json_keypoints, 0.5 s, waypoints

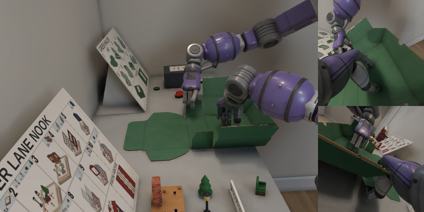R 603 -160 801, 6 23 -97, 23 94 23, 28, tips 16 17 106, 16 77 107, 6 44 74, -10 40 66. L 504 -4 797, 2 0 -100, -13 99 0, 64, tips 15 -5 124, 23 -85 125, 6 -83 125, -10 -40 65. Base. Camera 707 864 1273, 2 -92 -40, -100 1 -7
{"right": {"points": [595.8, -187.4, 917.7, 597.4, -182.8, 795.4, 608.6, -137.5, 806.7], "thumb": [16.2, 17.1, 106.5], "index": [16.1, 76.6, 107.4], "middle": [6.3, 43.6, 74.1], "ring": [-10.2, 40.4, 66.1]}, "left": {"points": [501.4, -3.9, 916.8, 498.1, 37.8, 796.7, 509.0, -45.4, 796.9], "thumb": [15.2, -5.2, 124.4], "index": [23.1, -85.0, 124.8], "middle": [6.4, -83.3, 124.7], "ring": [-10.4, -40.4, 64.8]}, "base": [0.0, 0.0, 0.000]}

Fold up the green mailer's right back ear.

{"right": {"points": [598.3, -132.7, 948.0, 599.1, -129.3, 825.7, 610.3, -84.1, 836.4], "thumb": [16.1, 17.0, 106.3], "index": [15.8, 76.7, 107.4], "middle": [6.3, 43.6, 74.2], "ring": [-10.2, 40.4, 65.4]}, "left": {"points": [500.0, -2.3, 902.9, 495.9, 39.1, 783.0, 506.5, -42.7, 782.8], "thumb": [15.4, -8.0, 124.8], "index": [23.3, -85.8, 125.1], "middle": [6.5, -85.8, 124.7], "ring": [-10.4, -40.4, 64.0]}}
